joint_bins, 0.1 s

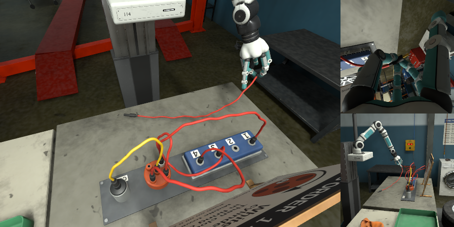R joints -43 40 112 18 -4 -11, 516 414 229, 40 34 -85, 71 48 52, 10, tips 0 -12 144, 100 -33 140, 7 12 144, -8 11 144, -95 -31 143. Torso joints 894. Base. Camera 930 -163 637, -61 26 -75, 36 93 2

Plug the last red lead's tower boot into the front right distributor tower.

134 122 138 118 121 120 0 128 127 129 128 128 128 128 128 128 128 128 128 128 128 128 128 128 128 128
